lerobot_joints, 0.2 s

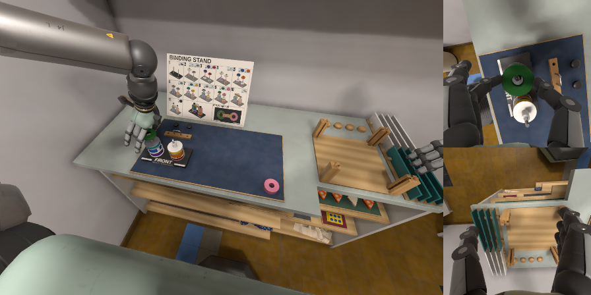R joints -20 129 12 96 -73 35 23, 472 -504 240, 0 0 -100, 0 100 0, 126, tips 0 -75 145, 23 74 147, 0 74 147, -23 74 147. L joints 132 41 -141 111 -74 6 -48, 516 378 143, 10 33 -94, 96 -28 0, 49, tips 0 35 145, 23 -79 145, 0 -31 146, -23 -78 144. Torso joints 674. Base. Head 12 50. Camera 129 14 596, 63 13 -77, 20 -98 0
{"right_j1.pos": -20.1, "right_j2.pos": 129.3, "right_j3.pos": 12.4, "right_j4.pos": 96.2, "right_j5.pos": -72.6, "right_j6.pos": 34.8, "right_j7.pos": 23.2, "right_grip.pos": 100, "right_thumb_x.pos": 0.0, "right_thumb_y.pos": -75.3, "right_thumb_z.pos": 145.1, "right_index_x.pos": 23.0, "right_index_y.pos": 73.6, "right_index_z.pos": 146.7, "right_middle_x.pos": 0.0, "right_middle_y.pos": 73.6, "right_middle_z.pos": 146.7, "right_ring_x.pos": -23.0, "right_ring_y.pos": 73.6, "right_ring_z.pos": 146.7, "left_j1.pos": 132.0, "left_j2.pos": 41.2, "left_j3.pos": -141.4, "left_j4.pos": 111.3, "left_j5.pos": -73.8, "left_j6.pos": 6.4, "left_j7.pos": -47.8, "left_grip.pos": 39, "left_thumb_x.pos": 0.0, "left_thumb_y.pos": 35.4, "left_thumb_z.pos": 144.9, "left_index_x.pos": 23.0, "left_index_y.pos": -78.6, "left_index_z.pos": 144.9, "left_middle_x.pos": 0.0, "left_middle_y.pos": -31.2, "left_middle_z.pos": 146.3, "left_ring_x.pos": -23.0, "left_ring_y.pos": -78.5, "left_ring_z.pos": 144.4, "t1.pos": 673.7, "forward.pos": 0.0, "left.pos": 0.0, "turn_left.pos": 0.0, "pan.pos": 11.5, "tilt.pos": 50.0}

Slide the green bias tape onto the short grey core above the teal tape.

{"right_j1.pos": -20.1, "right_j2.pos": 129.2, "right_j3.pos": 12.4, "right_j4.pos": 96.2, "right_j5.pos": -72.6, "right_j6.pos": 34.8, "right_j7.pos": 23.1, "right_grip.pos": 100, "right_thumb_x.pos": 0.0, "right_thumb_y.pos": -75.3, "right_thumb_z.pos": 145.1, "right_index_x.pos": 23.0, "right_index_y.pos": 73.6, "right_index_z.pos": 146.8, "right_middle_x.pos": 0.0, "right_middle_y.pos": 73.6, "right_middle_z.pos": 146.8, "right_ring_x.pos": -23.0, "right_ring_y.pos": 73.6, "right_ring_z.pos": 146.8, "left_j1.pos": 129.7, "left_j2.pos": 41.4, "left_j3.pos": -141.7, "left_j4.pos": 111.3, "left_j5.pos": -72.4, "left_j6.pos": 4.2, "left_j7.pos": -47.1, "left_grip.pos": 27, "left_thumb_x.pos": 0.0, "left_thumb_y.pos": 24.7, "left_thumb_z.pos": 143.1, "left_index_x.pos": 23.0, "left_index_y.pos": -79.0, "left_index_z.pos": 144.5, "left_middle_x.pos": 0.0, "left_middle_y.pos": -15.0, "left_middle_z.pos": 142.5, "left_ring_x.pos": -23.0, "left_ring_y.pos": -78.2, "left_ring_z.pos": 144.5, "t1.pos": 673.7, "forward.pos": 0.0, "left.pos": -0.1, "turn_left.pos": 0.0, "pan.pos": 11.4, "tilt.pos": 50.0}
